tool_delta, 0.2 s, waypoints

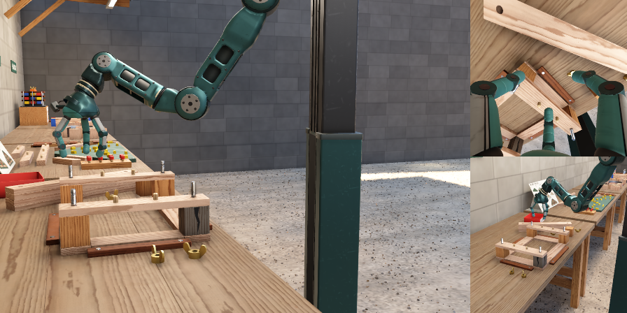R -417 155 1347, 0 100 0, 79 0 62, 89, tips 0 -53 152, 45 26 152, -45 26 152. Base. Camera 306, 0 13 99, 100 0 0

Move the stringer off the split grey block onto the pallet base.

R443493499500499480499i500500500m500500500 B500500500
